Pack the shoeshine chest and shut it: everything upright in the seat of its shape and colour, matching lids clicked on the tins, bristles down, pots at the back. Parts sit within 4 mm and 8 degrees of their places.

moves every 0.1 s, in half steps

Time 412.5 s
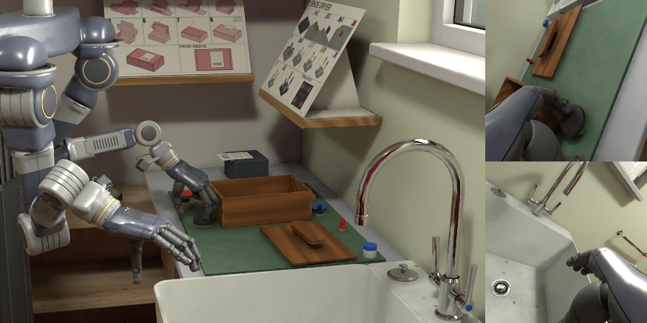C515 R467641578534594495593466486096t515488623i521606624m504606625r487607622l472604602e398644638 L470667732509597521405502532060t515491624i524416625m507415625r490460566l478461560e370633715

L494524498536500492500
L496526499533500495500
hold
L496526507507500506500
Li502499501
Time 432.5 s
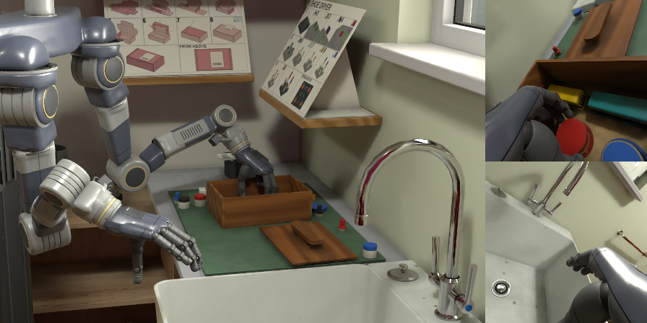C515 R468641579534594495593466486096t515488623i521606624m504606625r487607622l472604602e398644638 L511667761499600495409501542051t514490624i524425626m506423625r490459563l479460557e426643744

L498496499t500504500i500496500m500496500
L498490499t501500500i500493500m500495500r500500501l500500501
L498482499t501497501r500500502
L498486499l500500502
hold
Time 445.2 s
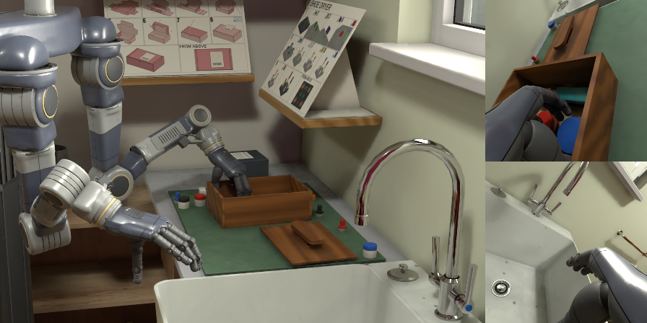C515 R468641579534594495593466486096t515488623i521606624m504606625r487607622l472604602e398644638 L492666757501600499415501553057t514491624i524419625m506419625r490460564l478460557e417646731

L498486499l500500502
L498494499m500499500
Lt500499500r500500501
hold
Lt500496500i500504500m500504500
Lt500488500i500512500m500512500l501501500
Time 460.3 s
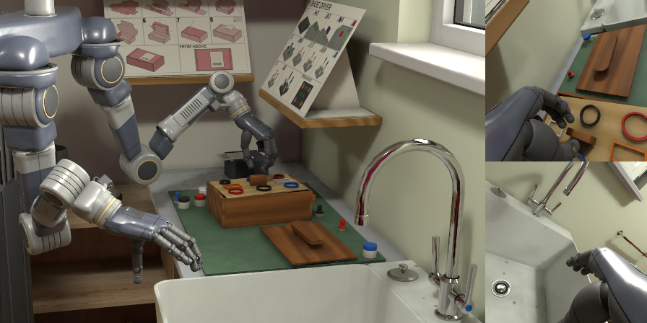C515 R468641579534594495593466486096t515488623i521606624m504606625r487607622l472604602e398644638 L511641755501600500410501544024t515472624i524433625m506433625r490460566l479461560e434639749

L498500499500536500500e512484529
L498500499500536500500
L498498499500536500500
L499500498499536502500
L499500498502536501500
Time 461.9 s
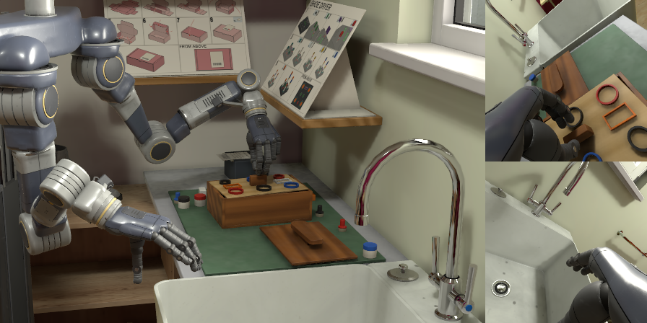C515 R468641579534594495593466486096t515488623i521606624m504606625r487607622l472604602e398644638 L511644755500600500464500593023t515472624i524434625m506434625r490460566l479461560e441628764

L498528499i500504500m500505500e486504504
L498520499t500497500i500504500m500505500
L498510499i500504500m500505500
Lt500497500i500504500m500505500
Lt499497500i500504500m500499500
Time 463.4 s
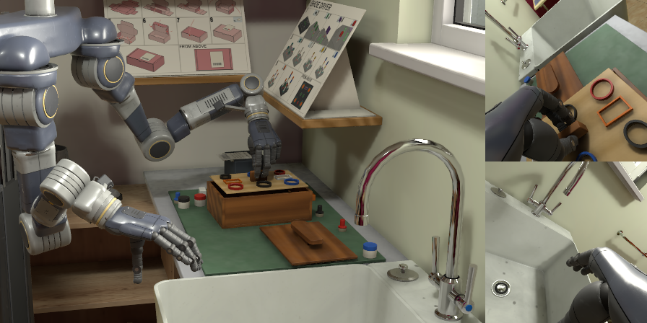C515 R468641579534594495593466486096t515488623i521606624m504606625r487607622l472604602e398644638 L512646755500600500470500596007t515465624i524443625m505443625r490460561l479460555e441627766

hold
Lr500499497l500499498
hold
L499498498
L499500498501502498500r500499499l500499499
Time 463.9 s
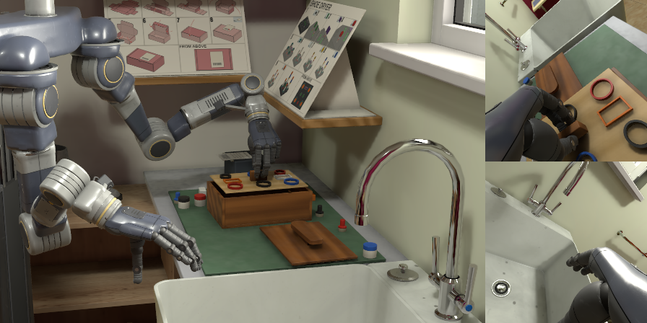C515 R468641579534594495593466486096t515488623i521606624m504606625r487607622l472604602e398644638 L512646755500600500471500596007t515465624i524443625m505443625r490459557l478459552e441627766

L499502498499504498500
L496504499497504497500
L496506499497504497500r499499499
L499506498
L499502498498502499500
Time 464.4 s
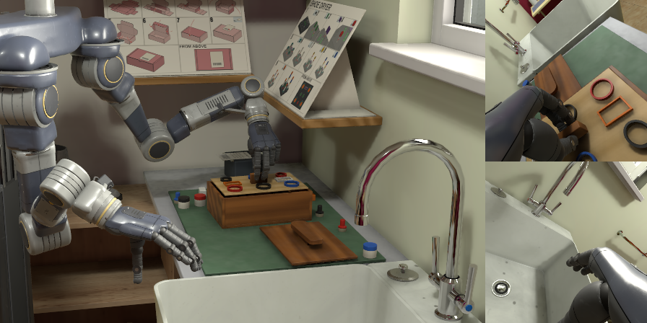C515 R468641579534594495593466486096t515488623i521606624m504606625r487607622l472604602e398644638 L512648755502600498474503597007t515465624i524443625m505443625r490457556l478458551e441627765

L497500497
L499498498501502498500
hold
hold
L496498499
hold
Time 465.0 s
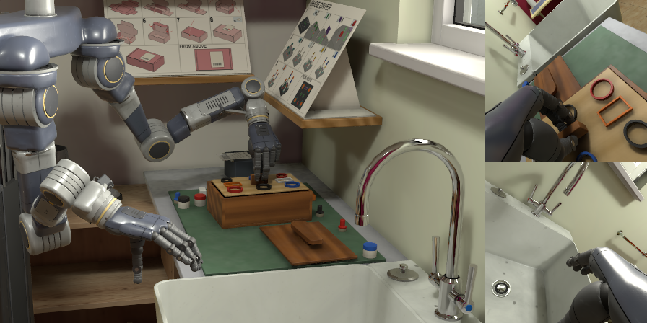C515 R468641579534594495593466486096t515488623i521606624m504606625r487607622l472604602e398644638 L512648755502600498475503597007t515465624i524443625m505443625r489457556l478458551e441627765

L496502499499498502500
L496506499
L496508499500500500500
L498508499
L498508499
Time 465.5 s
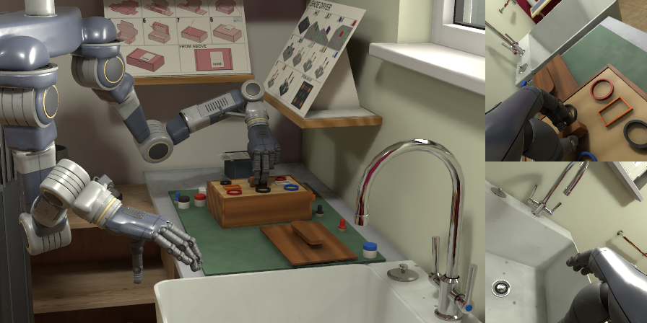C515 R468641579534594495593466486096t515488623i521606624m504606625r487607622l472604602e398644638 L512650755502600497475503597007t515465624i524443625m505443625r489457556l478458551e440628765

L498508499
L498508499
L496510499
L496510499
L499508498
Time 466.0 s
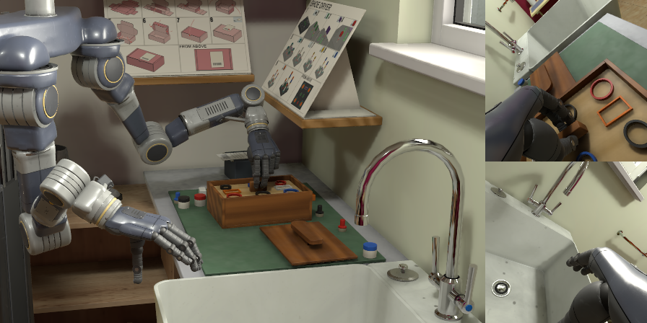C515 R468641579534594495593466486096t515488623i521606624m504606625r487607622l472604602e398644638 L512654755502600497475503597007t515465624i524443625m505443625r489457556l478458551e439629764

L499508498
L499508498
L498508499
L498508499
L496508499
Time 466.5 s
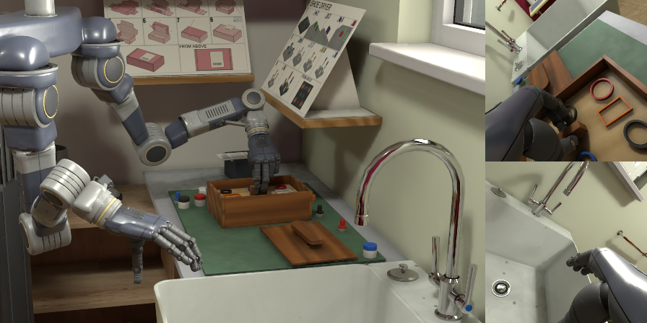C515 R468641579534594495593466486096t515488623i521606624m504606625r487607622l472604602e398644638 L512657755502600497475503597007t515465624i524443625m505443625r489457556l478458551e439630763

L496508499
L498508499
L499508498
L499506498
L498504499
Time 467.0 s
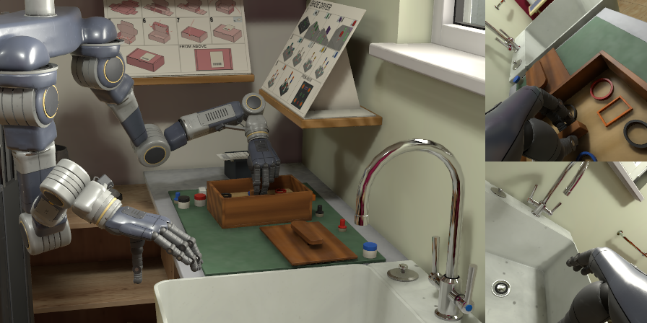C515 R468641579534594495593466486096t515488623i521606624m504606625r487607622l472604602e398644638 L512660755502600497475503597007t515465624i524443625m505443625r489457556l478458551e438630763

hold
hold
Lt501478492
L497500497t500489496i499506498m500506497
Lt500501500i500499500m500499500
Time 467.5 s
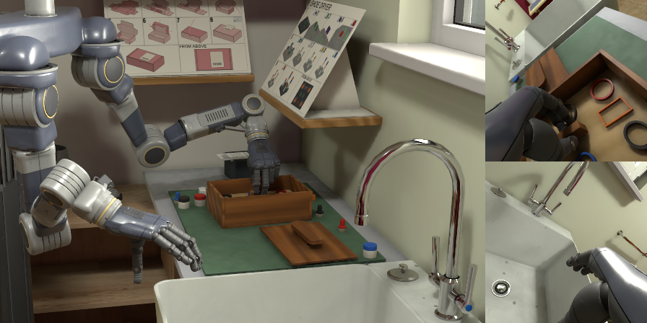C515 R468641579534594495593466486096t515488623i521606624m504606625r487607622l472604602e398644638 L512660755502600497475503597008t515466624i524443625m505443625r489457556l478458551e438630763

Lt500502500i500498500m500498500
L498498499t500502500i500497500m500497500
Lt500503500i500496500m500496500
Lt500508500i500491500m500490500r500501502l500501502
L498496499i500492500r500501504l501502503
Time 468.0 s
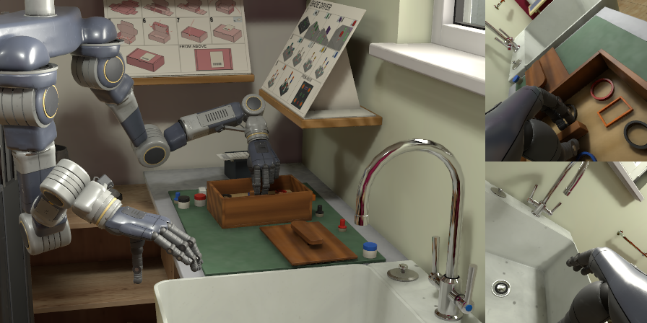C515 R468641579534594495593466486096t515488623i521606624m504606625r487607622l472604602e398644638 L512660755502600497475503597023t515473624i524435625m505435625r490458557l478459552e438630763

L500492500500498500500i500494500r501503505l501502506
L507486504501490498500m501497500r500501506l500500504
L516480509502480494500l500500503
L522474517502472492500r500499503l500500502
L527472522502468492500r500500502
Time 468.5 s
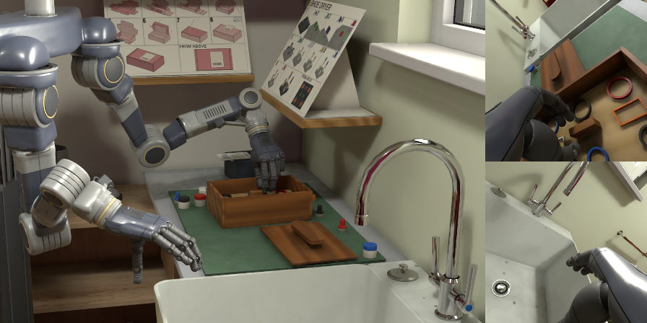C515 R468641579534594495593466486096t515488623i521606624m504606625r487607622l472604602e398644638 L516655758506600499459503591031t515476624i524431625m506430625r490459564l478460558e438630763

L528474527502466492500r500500502
L525478530502466492500l501500501
L521484535502466492500
L520486537502466492500e491502504
L520486537503466490500l500501501e491502504
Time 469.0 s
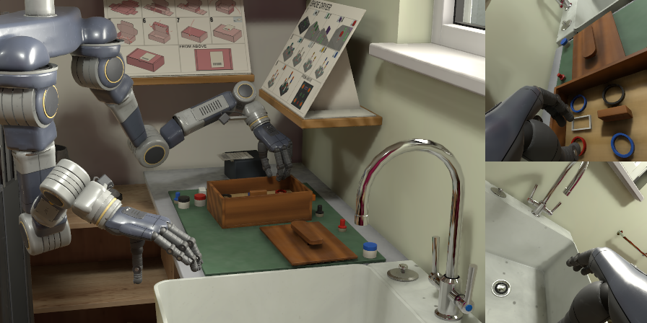C515 R468641579534594495593466486096t515488623i521606624m504606625r487607622l472604602e398644638 L524651768512599504432506573031t515476624i524431625m506430625r490460566l479460559e437631763

L520488537503468490500
L520492537501466490500
L520494539501466490500
L520498537503466490500
L521500535502466492500
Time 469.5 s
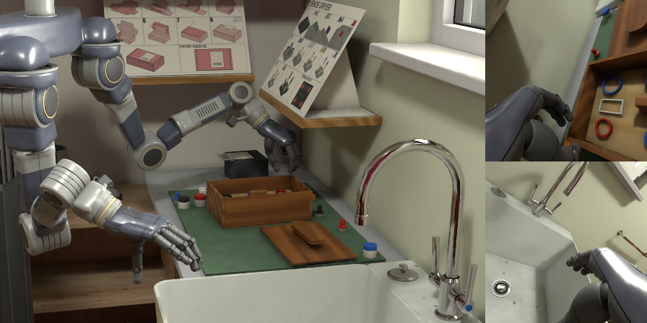C515 R468641579534594495593466486096t515488623i521606624m504606625r487607622l472604602e398644638 L531649779519598510413512547031t515476624i524431625m506430625r490460566l478461560e435632761

L524506532502466492500
L526512533502466492500
L531520530502466494500
L534526527500466494500
L536528521501466496500
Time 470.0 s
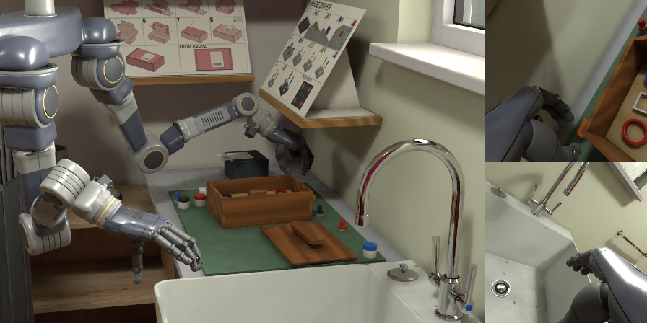C515 R468641579534594495593466486096t515488623i521606624m504606625r487607622l472604602e398644638 L540655788519597516403517517031t515476624i524431625m506430625r490460566l478461560e437634758

L535526516502466499500
L533524514502468499500
L530524511502470499500
L526522503502470499500
L520520497502472499500
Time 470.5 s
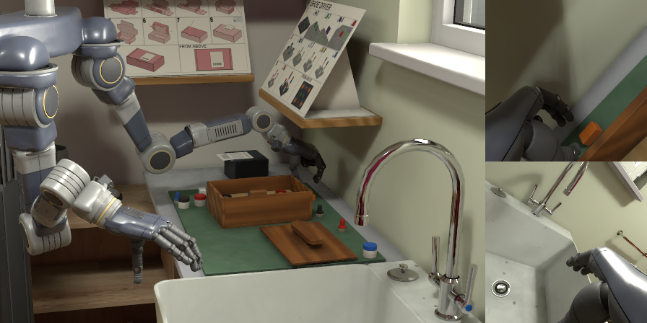C515 R468641579534594495593466486096t515488623i521606624m504606625r487607622l472604602e398644638 L548662791514596523402517488031t515476624i524431625m506430625r490460566l478461560e443633755

L510520493502474499500
L505520489502476501500
L501512490502484501500
hold
hold
